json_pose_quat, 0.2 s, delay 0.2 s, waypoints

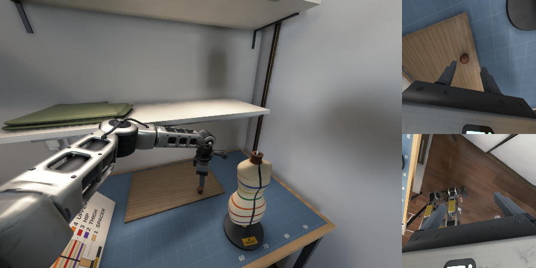R 288 -337 1061, 0 0 -100, 0 -100 0, 110. L 552 262 867, 4 6 -100, -95 -31 -6, 56. Base. Head 28 24. Camera 122 44 1306, 81 43 -41, 47 -88 0
{"right": {"position": [0.288, -0.337, 1.061], "rotation": [0.000, 1.000, 0.000, 0.000], "gripper": 0.110}, "left": {"position": [0.552, 0.262, 0.867], "rotation": [0.038, -0.810, 0.586, 0.001], "gripper": 0.056}, "base": [0.000, 0.000, 0.000], "head": [0.489, 0.417]}

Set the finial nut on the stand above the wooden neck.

{"right": {"position": [0.288, -0.337, 1.060]}, "left": {"position": [0.566, 0.283, 0.841], "rotation": [0.003, -0.806, 0.593, -0.001]}, "base": [0.001, 0.000, 0.000], "head": [0.490, 0.419]}
